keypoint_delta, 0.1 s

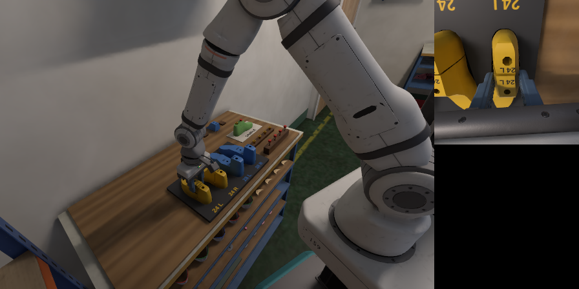R -112 510 474, -7 100 5, -60 0 -80, 34. Base. Camera 589, -5 58 81, 100 8 0

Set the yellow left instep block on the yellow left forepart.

R500504500491500488509500512 B500500500
